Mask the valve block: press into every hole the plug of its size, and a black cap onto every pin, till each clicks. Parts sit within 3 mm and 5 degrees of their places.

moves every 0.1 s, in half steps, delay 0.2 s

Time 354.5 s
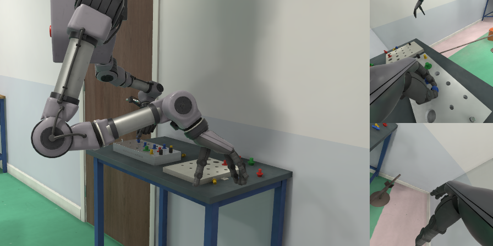C510 R528584509505598482595501530096t515488623i526605624m505606625r484606622l460602603e426555495 L452605729468594488452495588001t515466624i521445625m505455563r488457556l472460551e420525698

hold
hold
L498504497
L497506495
L498512497
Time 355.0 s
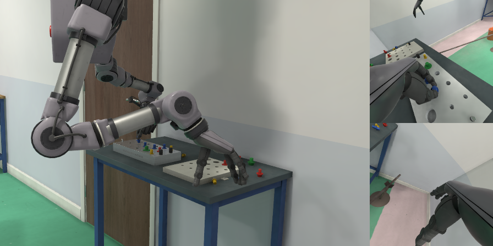C510 R528584509505598482595501530096t515488623i526605624m505606625r484606622l460602603e426555495 L451606729468594488452495588001t515466624i521445625m505455563r488457556l472460551e419526697

L502516499
L502516499
L502512499
L500508500
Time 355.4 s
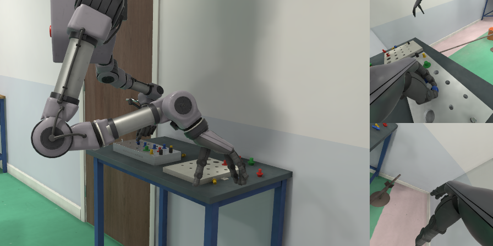C510 R528584509505598482595501530096t515488623i526605624m505606625r484606622l460602603e426555495 L451608728468594488452495588001t515466625i521445625m505455563r488457556l472460551e421527696

hold
L502502499
hold
hold
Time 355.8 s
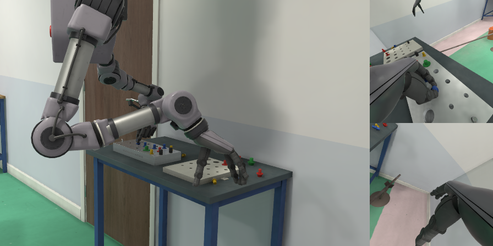C510 R528584509505598482595501530096t515488623i526605624m505606625r484606622l460602603e426555495 L451609729468594488452495588001t515466625i521445625m505455563r488457556l472460551e422528696

hold
L502502499
L503502498
L506504498
